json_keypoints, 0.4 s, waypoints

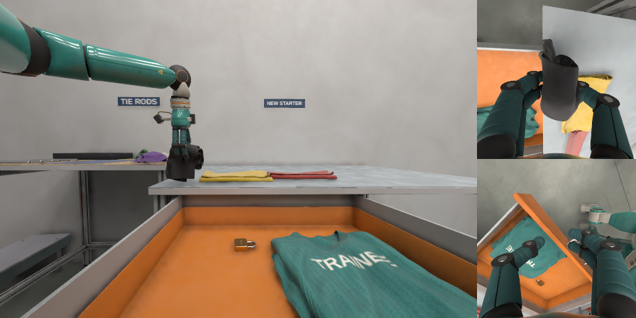R 393 -183 260, -1 0 -100, -100 0 1, 36, tips 0 -27 145, 12 26 146, -12 26 147. L 501 503 262, 15 11 -98, 79 58 19, 23, tips 0 25 146, 12 -15 147, -12 -15 147. Base. Head 34 3. Camera 164 52 275, 82 57 -5, 57 -82 0
{"right": {"points": [394.4, -183.8, 379.7, 421.4, -183.3, 259.5, 365.4, -183.4, 259.9], "thumb": [0.0, -27.2, 145.1], "index": [11.5, 26.2, 146.4], "middle": [-11.5, 25.7, 146.7]}, "left": {"points": [482.6, 489.8, 380.1, 517.9, 515.7, 266.3, 483.9, 490.6, 258.2], "thumb": [0.0, 25.1, 145.6], "index": [11.5, -15.1, 146.6], "middle": [-11.5, -14.9, 146.9]}, "base": [0.0, 0.0, 0.000], "head": [0.602, 0.050]}

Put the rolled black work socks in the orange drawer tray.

{"right": {"points": [394.1, -183.5, 379.6, 421.2, -183.0, 259.4, 365.1, -183.1, 259.8], "thumb": [0.0, -27.8, 145.1], "index": [11.5, 26.7, 146.3], "middle": [-11.5, 26.9, 146.6]}, "left": {"points": [454.6, 425.8, 368.9, 493.1, 453.2, 256.7, 461.4, 429.8, 247.4], "thumb": [0.0, 24.3, 145.6], "index": [11.5, -14.2, 146.4], "middle": [-11.5, -14.4, 146.3]}, "base": [0.0, -0.2, 0.000], "head": [0.600, 0.050]}
